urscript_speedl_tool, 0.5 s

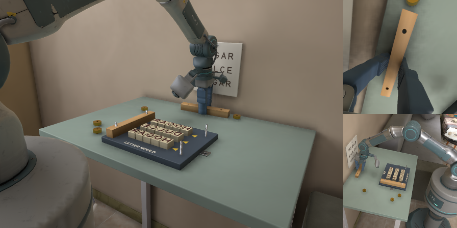R 129 297 915, 7 99 12, -49 14 -86, 24. Base. Camera 311, 1 32 95, 100 -2 0

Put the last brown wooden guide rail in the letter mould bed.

speedl(in_tool([0.027, 0.080, -0.114, -0.03, 0.03, 0.41]), a=5)
rq_move(219)
set_base([0.000, 0.000, 0.000])
